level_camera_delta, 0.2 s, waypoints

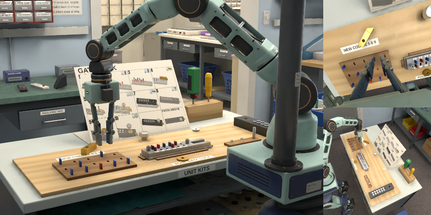R -184 435 1426, 1 100 0, 86 -1 51, 24. Base. Camera 1395, 0 23 97, 100 0 0

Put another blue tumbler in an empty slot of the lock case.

R488522497500500501500 B500500500
